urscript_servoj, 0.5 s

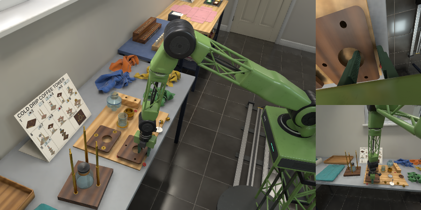R joints -6 62 112 -5 6 -68, 779 70 19, 0 -1 -100, -98 21 0, 42. Torso joints 816. Base. Camera 693 1087 1189, 3 -78 -63, -99 -13 10
servoj([-0.1003, 1.0887, 1.9581, -0.0809, 0.0966, -1.1804])
rq_move(153)
set_torso([0.816])
set_base([0.000, 0.000, 0.0000])

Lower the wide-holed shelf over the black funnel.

servoj([-0.1009, 1.0904, 1.9582, -0.0831, 0.0939, -1.1778])
rq_move(248)
